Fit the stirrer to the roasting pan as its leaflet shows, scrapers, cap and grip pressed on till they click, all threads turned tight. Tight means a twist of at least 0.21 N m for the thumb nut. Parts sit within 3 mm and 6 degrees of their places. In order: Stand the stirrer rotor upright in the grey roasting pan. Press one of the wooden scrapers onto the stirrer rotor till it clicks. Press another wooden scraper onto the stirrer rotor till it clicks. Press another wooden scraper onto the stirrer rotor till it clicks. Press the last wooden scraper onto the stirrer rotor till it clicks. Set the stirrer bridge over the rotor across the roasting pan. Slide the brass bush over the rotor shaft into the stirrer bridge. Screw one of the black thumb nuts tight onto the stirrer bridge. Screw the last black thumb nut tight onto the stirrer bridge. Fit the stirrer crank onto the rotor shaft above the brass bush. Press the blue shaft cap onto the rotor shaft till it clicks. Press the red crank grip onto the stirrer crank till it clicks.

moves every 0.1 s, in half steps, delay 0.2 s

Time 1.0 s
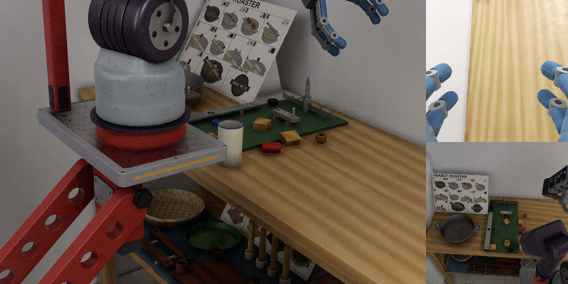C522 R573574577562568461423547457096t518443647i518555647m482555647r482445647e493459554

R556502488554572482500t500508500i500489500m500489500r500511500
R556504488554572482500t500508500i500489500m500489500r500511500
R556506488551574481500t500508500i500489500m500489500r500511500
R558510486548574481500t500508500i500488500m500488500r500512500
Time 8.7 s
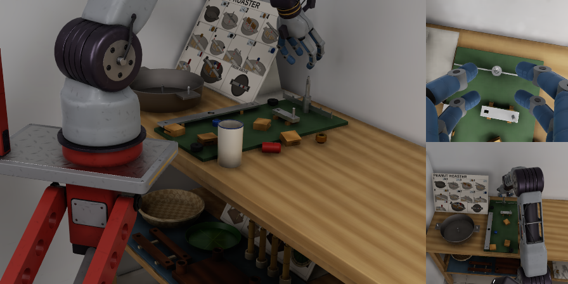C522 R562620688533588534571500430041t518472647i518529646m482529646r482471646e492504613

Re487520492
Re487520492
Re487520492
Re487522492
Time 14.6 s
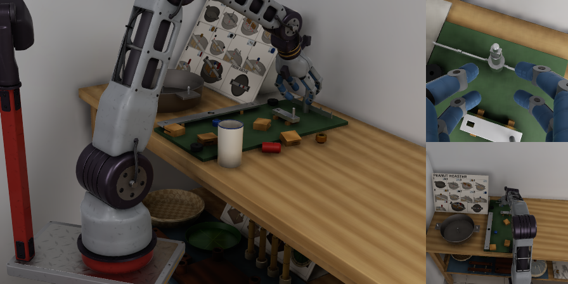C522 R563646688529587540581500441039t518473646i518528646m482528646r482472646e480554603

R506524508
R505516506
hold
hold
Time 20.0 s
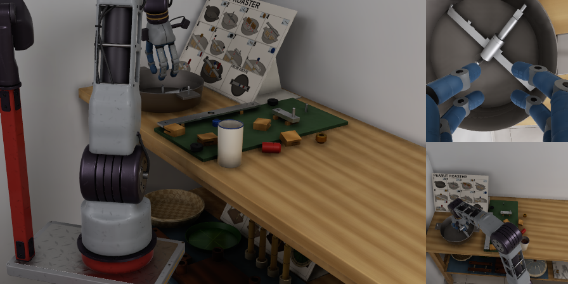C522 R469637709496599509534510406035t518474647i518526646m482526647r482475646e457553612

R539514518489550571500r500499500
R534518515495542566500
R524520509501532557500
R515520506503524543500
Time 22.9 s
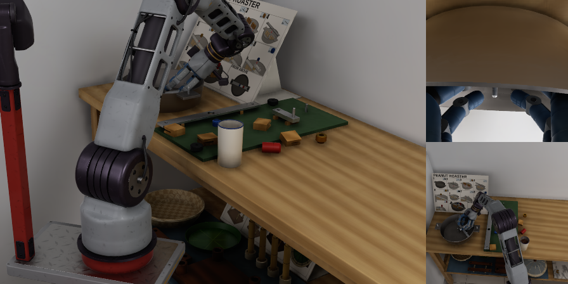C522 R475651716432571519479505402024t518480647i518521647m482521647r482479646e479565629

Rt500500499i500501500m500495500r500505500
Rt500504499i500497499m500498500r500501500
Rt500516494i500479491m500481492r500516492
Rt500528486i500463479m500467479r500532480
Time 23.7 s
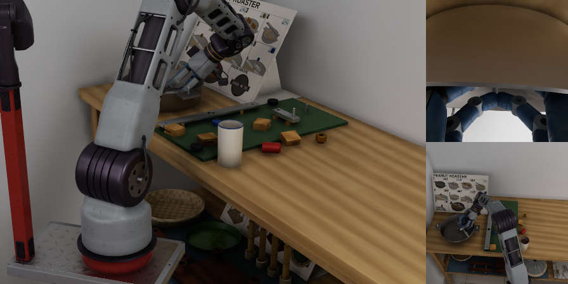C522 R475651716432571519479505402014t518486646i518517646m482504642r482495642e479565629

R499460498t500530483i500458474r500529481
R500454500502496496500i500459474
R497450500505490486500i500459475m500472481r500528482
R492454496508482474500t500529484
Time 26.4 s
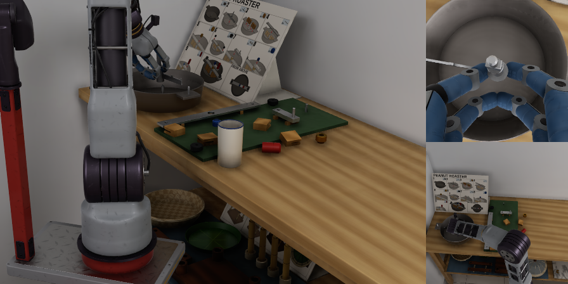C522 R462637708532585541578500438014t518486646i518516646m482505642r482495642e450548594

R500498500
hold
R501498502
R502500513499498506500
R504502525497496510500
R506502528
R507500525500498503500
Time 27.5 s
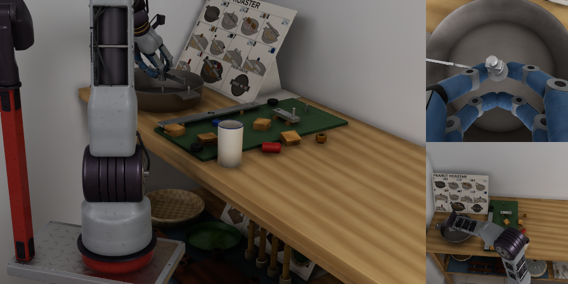C522 R463639715527587541579504439014t518486646i518516646m482505642r482495642e450550601

R500514500
R500514500
R500516500
R500520500
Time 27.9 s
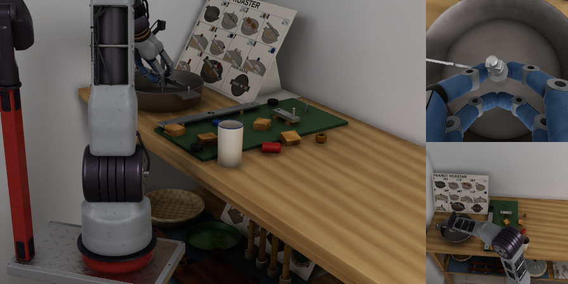C522 R463643716527587541579504439014t518486646i518516646m482505642r482495642e450550603

R499522498
R499524498
R500522500
R500518500
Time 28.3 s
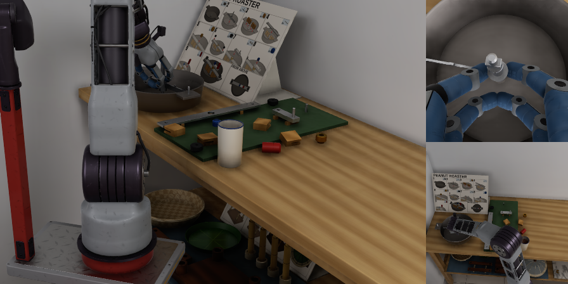C522 R463648715527587541579504439014t518486646i518516646m482505642r482495642e450551605

R500510500
R500506500
hold
hold
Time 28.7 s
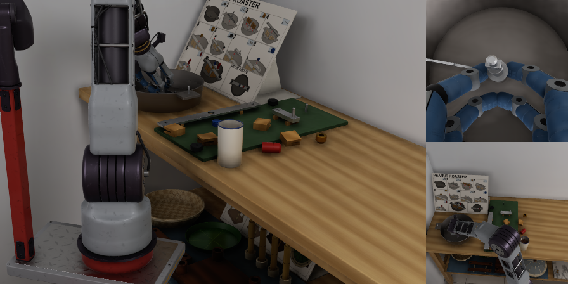C522 R463651716527587541579504439014t518486646i518516646m482505642r482495642e450551607

hold
R500502500t500515494i499478491m500485493r500515493
Rt499500500i500499500m500499500r500501500
Rt500499500i500501500m500501500r500499500
hold
Rt500500499m500500499r500500499
Rt500499500i500500499
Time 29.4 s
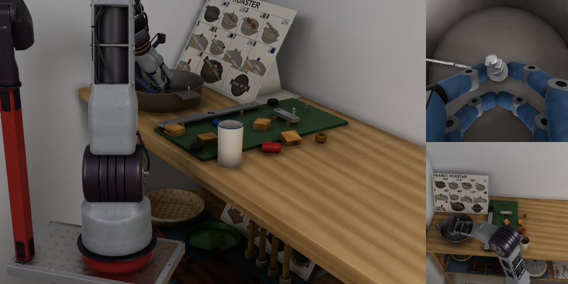C522 R463651716527587541579504439018t517484647i518518647m482507643r482493643e450551607

Rt500495500i500504500m500504500r500496500
Rt501491500i500509500m500513502r500488502
R500500500t501486500i500514500m500517503r500483503
Ri500516500m500518503r500482503
Rt500495500i500507500
Ri500500501m500507501r500493501
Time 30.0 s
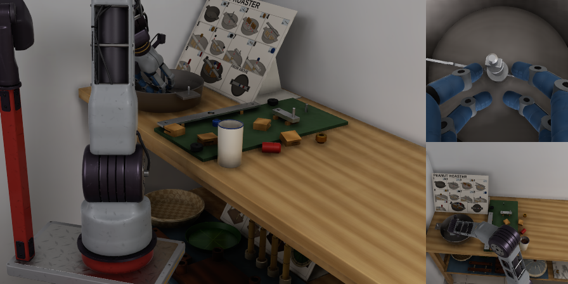C522 R463652716527587541579504439040t518472647i518529646m482520645r482480645e450551607

R499494498i500496500
R497486492m500502500
R493476488r500499500
R488466484
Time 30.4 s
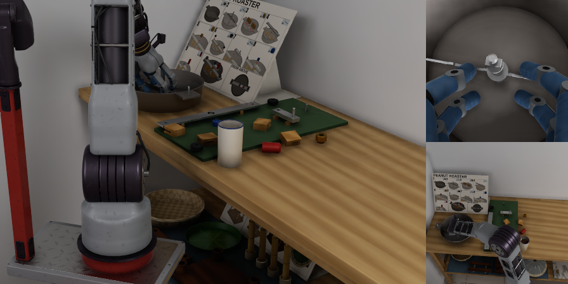C522 R463651715527587541579504439046t518470647i518532647m482529647r482471646e450551606

R489456478497498502500
R494448472492494503500
R516450458490490507500
R547456437487484512500
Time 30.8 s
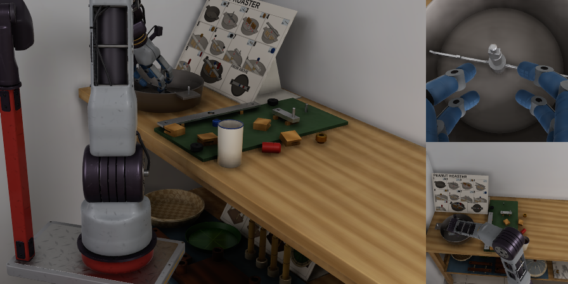C522 R461643711526588540580503440045t518470647i518531646m482530646r482470646e450549598

R572466420489480516500
R583478417496480515500
R588488418503482510500
R591494421508484507500
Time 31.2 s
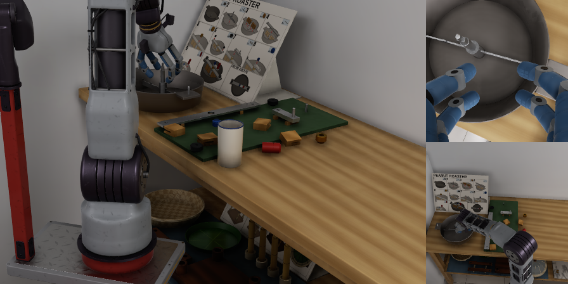C522 R472634696512592536586508450045t518470647i518531646m482530646r482470646e452547582

R592498423511486504500
R593502424514490499500
R594506426518492494500
R597512429519494488500
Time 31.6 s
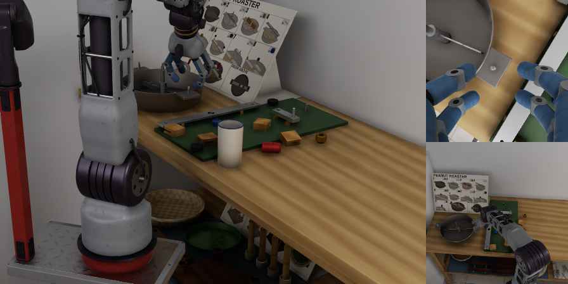C522 R491633680502590544591517461045t518470647i518531646m482530646r482470646e448547571

R598518433518496484500
R600522439519498478500
R597526452516502475500
R589534468513506475500
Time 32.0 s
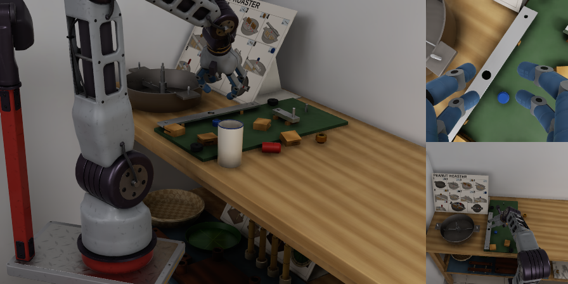C522 R510634667506582556593516467045t518470647i518531646m482530646r482470646e444547569

R572536486509506478500
R550530500504504482500
R528520507502502489500
R511510504501502494500
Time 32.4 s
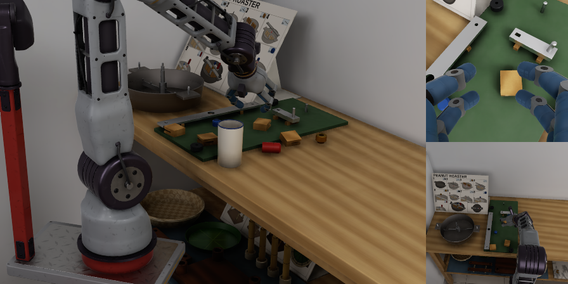C522 R530640660520573565594504466045t518470647i518531646m482530646r482470646e448547574

hold
hold
hold
hold
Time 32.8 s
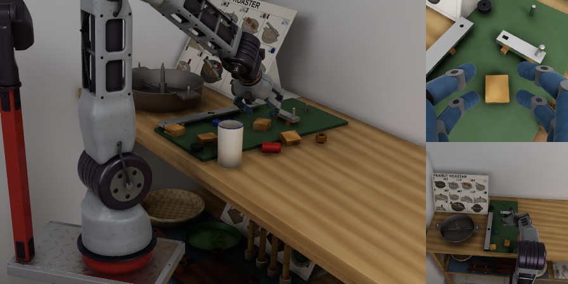C522 R534643660525571565593500465045t518470647i518531646m482530646r482470646e451547576

R498500501
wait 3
R501514502498500501500
R502528503498498501500
R501534502
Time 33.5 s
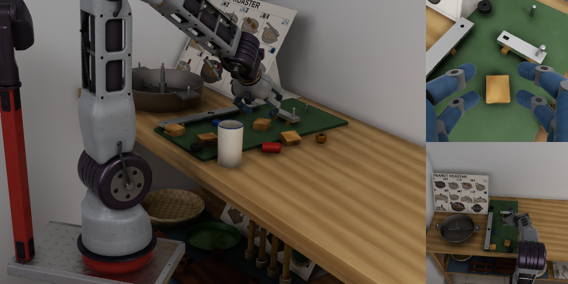C522 R533643661525571565593500464045t518470647i518531646m482530646r482470646e452547577

R500532500
R500526500
R500518500
R499510498
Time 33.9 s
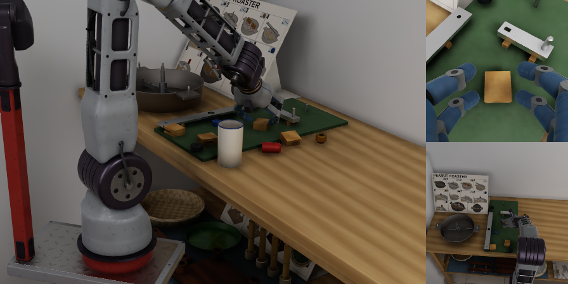C522 R534650661524572565594500465045t518470647i518531646m482530646r482470646e455547579

hold
R500500500
hold
Rm500491500r500509500
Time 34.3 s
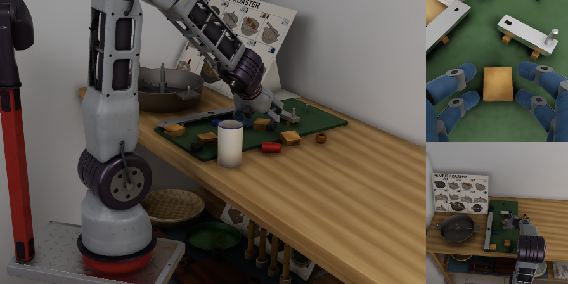C522 R534652661524572565594500465045t518470647i518531646m482530646r482470646e457547580

Rm500486499r500513499
Rm500482495r500518495
Rm500493500r500518494
Rm500483495r500518494
Rm500482494
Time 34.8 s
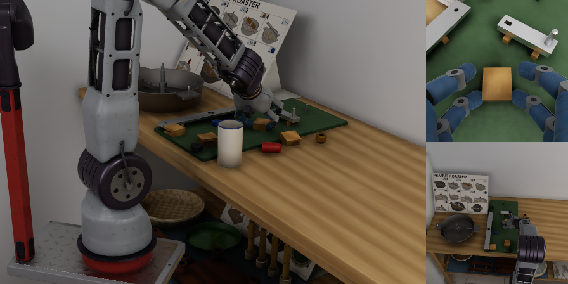C522 R534652661524572565594500465045t518470647i518531646m482524646r482477646e457547580

Rm500480493r500515495
hold
hold
hold
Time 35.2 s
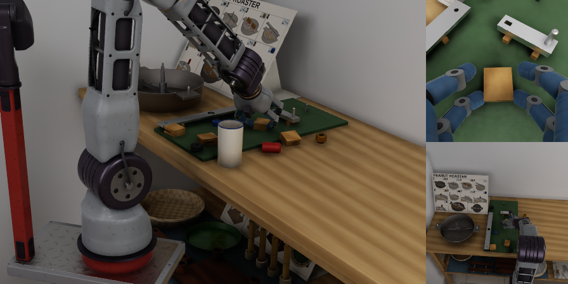C522 R534652661524572565594500465045t518470647i518531646m482525647r482478646e457547580

R500490500m500482494
R500480500502504506500
R500476503510518533500
R499480506517534562500
R499488508515542576500
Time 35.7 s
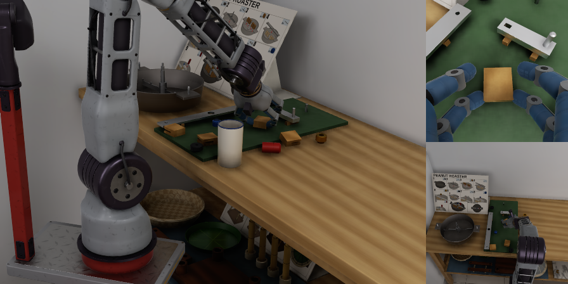C522 R533650661524572565593502464045t518470647i518531646m482525647r482478646e456547579

R497490510510544580500
R496494511504544582500
R496496511497544582500
R494500512489546581500
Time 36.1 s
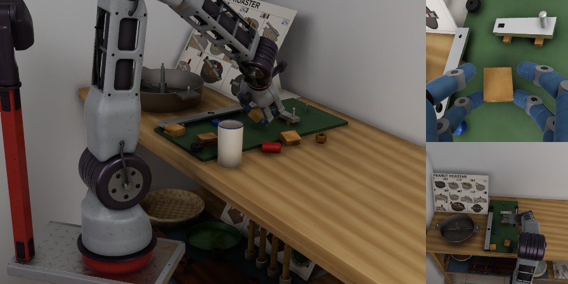C522 R532647663505573568565549443045t518470647i518531646m482525647r482478646e461547582

R494502512483546581500
R495504514476546578500
R495506514471548575500
R495508514464548572500
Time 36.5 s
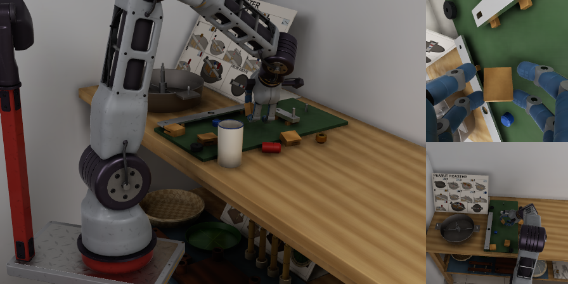C522 R530646665482574565504566425045t518470647i518531646m482525647r482478646e471549586

R496510511460546570500
R497514510459544561500
R499518506460538550500
R500518503474524532500
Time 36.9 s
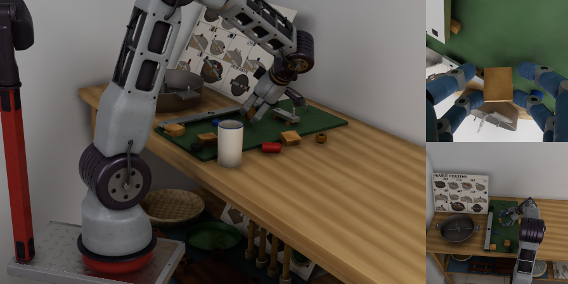C522 R529648667460575553443525422045t518470647i518530646m482525647r482478646e484553595

R500518503490510513500
hold
R500504500
R500502500500500500500
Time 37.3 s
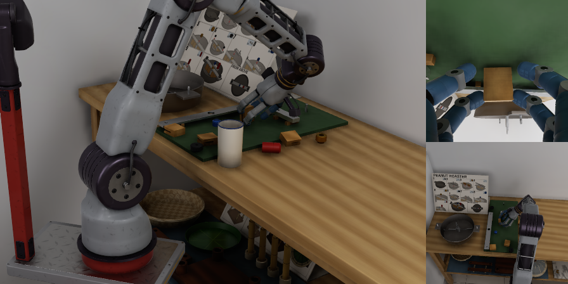C522 R528652668453574547429500429045t518470647i518530646m482524646r482477646e488555597

hold
Rm500506500r500494500
Rm500513500r500487500
Rm500513500
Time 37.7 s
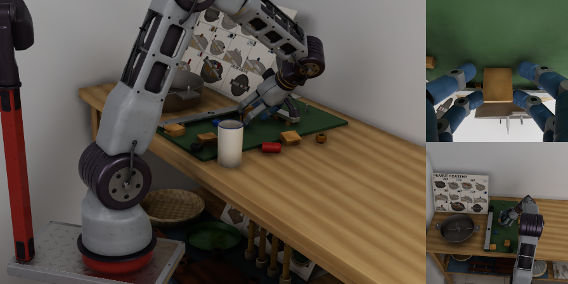C522 R529652668452574547429499429045t518470647i518530646m482524646r482477646e488556597

Rm500513500r500486500
R500500500m500503500r500495500
Rm500499500r500500501
Rm500496500r500503501
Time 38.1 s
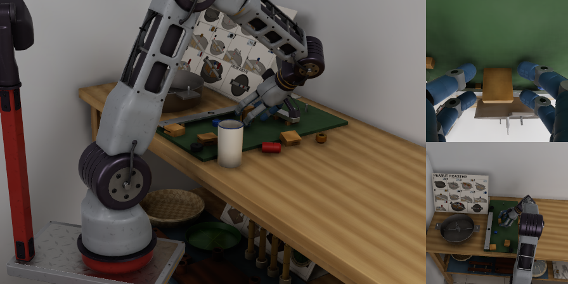C522 R528652668453574547429500429045t518470647i518530646m482537646r482465646e488556597

hold
Rr500502500
hold
hold
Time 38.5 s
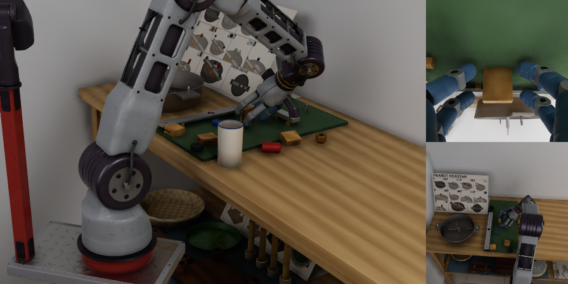C522 R528652668453574547429500429045t518470647i518530646m482535646r482465647e488556597

R500490500m500497500r500503500
R500478500500498497500t500502500i500497500
R500462503501484484500t500506499i500491499m500491499r500509499
R496452505499470468500t500499500i500501500m500498500r500502500
R496454508498456454500i500503500
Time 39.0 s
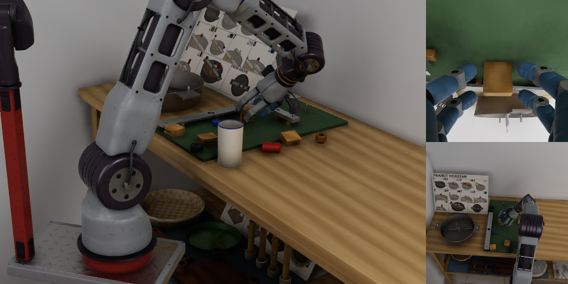C522 R529648668454577545433504426039t518472646i518528646m482531646r482469647e486554596

R494464509499444443500
R494472512498440438500t500499500r500499500
R494478512500440437500
R494484512500438437500
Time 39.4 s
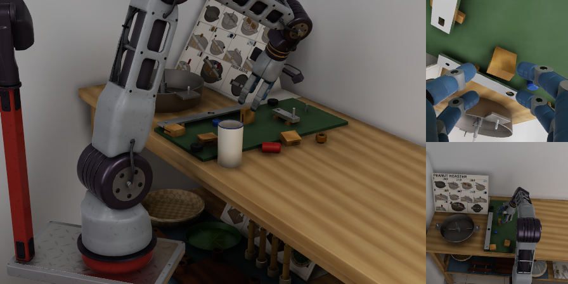C522 R528640670474592530472523407044t518469647i518530646m482531646r482470647e474551594

R493488510497440437500
R493494510499440436500
R492498509500440437500
R492502506499446443500
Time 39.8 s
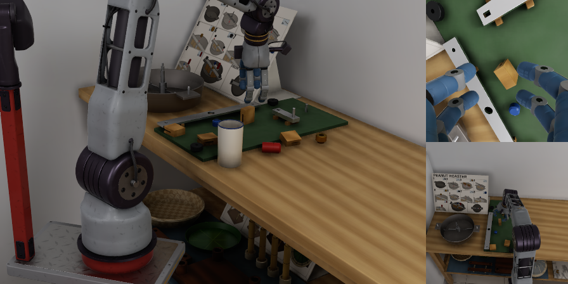C522 R528638672507596526529523407044t518470646i518530646m482531646r482469647e463548589

R494506505500452450500
R495510504501462462500
R498510501501474472500
R500508500501486484500
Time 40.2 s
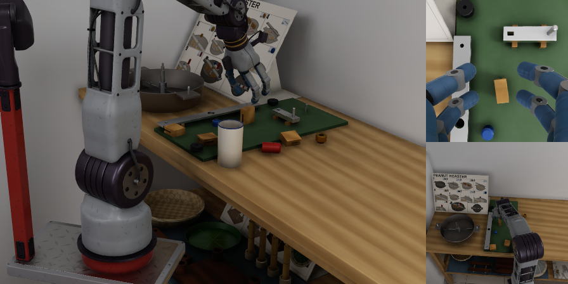C522 R527639673532589533566505425044t518470646i518530646m482531646r482469647e455547582

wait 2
R500500500
R500502500t500502500i500499500m500498500r500502500
R500512497498502501500t500505500i500496500m500495500r500505500
R500524497498504501500
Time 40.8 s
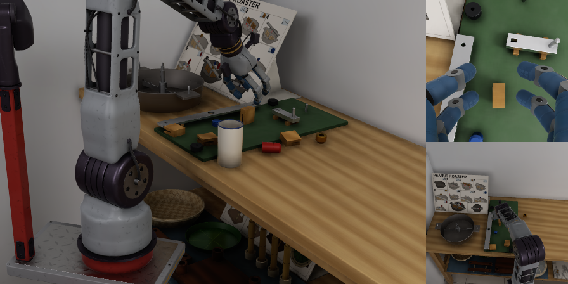C522 R527640673536586536570500429044t518470646i518530646m482531646r482469647e454547581

R502530499t500501500i500499500m500499500r500501500
R500530500500502500500t500507498i500490497m500490497r500511497
R500524500t500501500i500499500m500499500r500501500
R499518498t500503500i500497500m500496500r500504500
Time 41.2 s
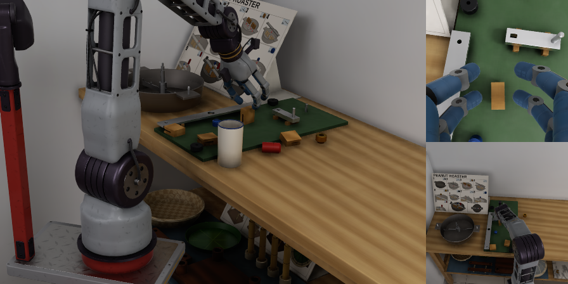C522 R528645673536587534569500428037t518474646i518527646m482527646r482474646e456547583

R499510498t500497501i500503501m500503501r500496501
Ri500501501m500502501
hold
hold
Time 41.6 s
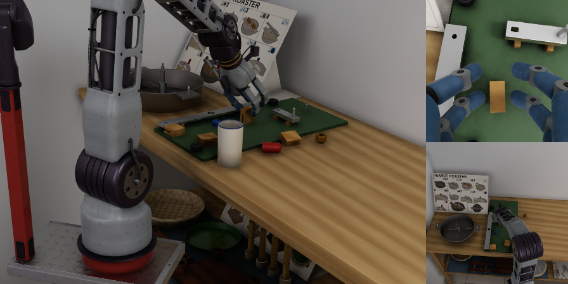C522 R527648673536587534569500427031t518477646i518524646m482523646r482477646e457547584

Rm500490500r500510500
Rm500482494r500518494
Rm500482494r500518494
Rm500483492r500517492
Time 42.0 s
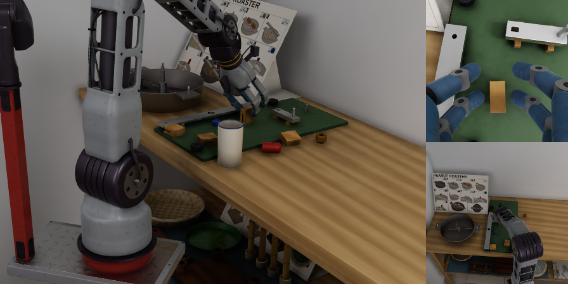C522 R527648673536587534569500427034t518475646i518525647m482517646r482483645e457547584

Rm500483492r500517492
hold
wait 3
R500488500
R497472502500494500500
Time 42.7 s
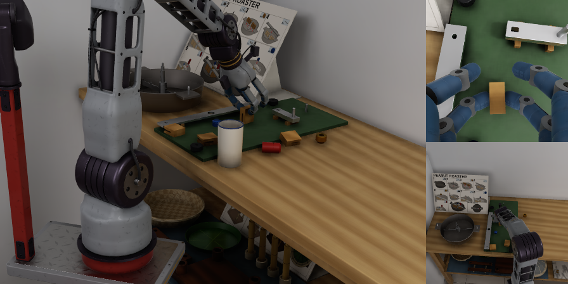C522 R527648673536587534569500427034t518475646i518525647m482514644r482486643e457547584

R479444516500474500500
R459424529499454498500
R437426546499442498500
R420446560500436500500
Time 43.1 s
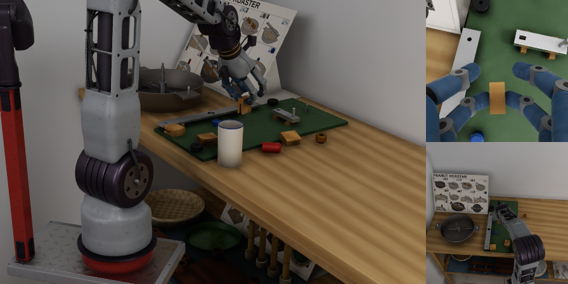C522 R523637676530587540581499441034t518475646i518525647m482514644r482486643e453547579

R409464569500434500500
R406478571500436500500
R404488573500436503500
R404496573500434503500
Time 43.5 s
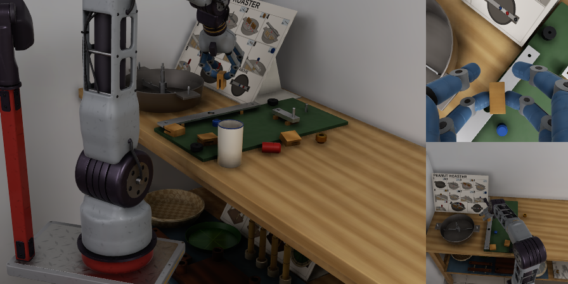C522 R503628690509587549599499485034t518475646i518525647m482514644r482486643e453547580

R404508573500434500500
R406518571500434500500
R417532566500436503500
R430542556500442503500
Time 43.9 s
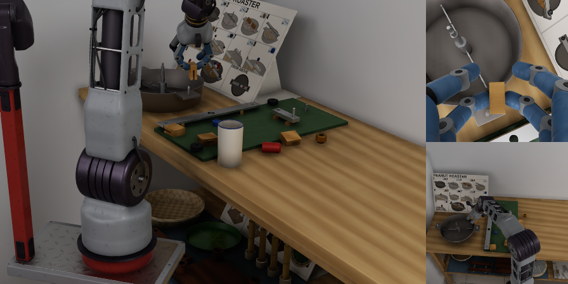C522 R482628706484587547594499534034t518475646i518525647m482514644r482486643e457548591

R453546538501454502500
R475542519500468500500
R490526507500484500500
R497510502501494502500
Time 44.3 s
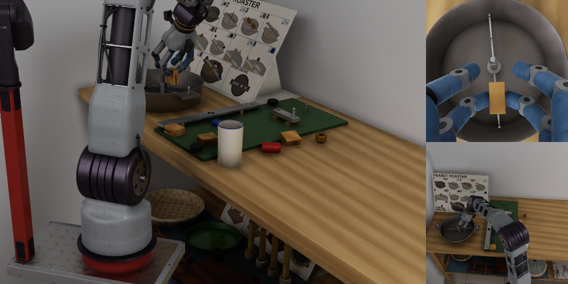C522 R470637714469587538577499564034t518475646i518525647m482514644r482486643e461551605

hold
hold
R502514499497502500500
R499526498496504498500
